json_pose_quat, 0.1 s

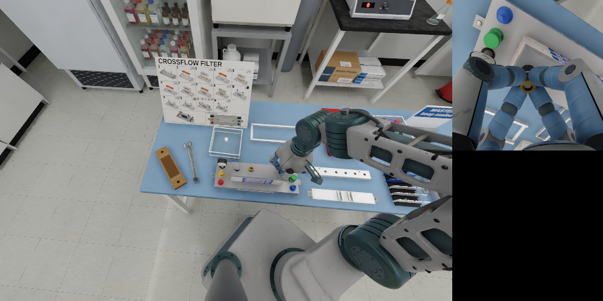R 309 220 136, 0 1 -100, -38 92 1, 12, tips 0 -16 155, 15 0 157, 0 15 156, -14 0 156. Base. Head 43 62. Camera -14 206 744, 34 32 -89, 69 -73 0
{"arm": {"position": [0.309, 0.220, 0.136], "rotation": [0.001, -0.196, 0.981, 0.004], "gripper": 0.012, "thumb": [0.000, -0.016, 0.155], "index": [0.015, 0.000, 0.157], "middle": [0.000, 0.015, 0.156], "ring": [-0.014, 0.000, 0.156]}, "base": [0.000, 0.000, 0.000], "head": [0.758, 1.087]}

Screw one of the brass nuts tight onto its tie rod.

{"arm": {"position": [0.309, 0.220, 0.137], "rotation": [-0.002, 0.038, 0.999, 0.001], "gripper": 0.000, "thumb": [0.000, 0.012, 0.136], "index": [-0.028, 0.000, 0.120], "middle": [0.000, -0.026, 0.120], "ring": [0.027, 0.000, 0.121]}}
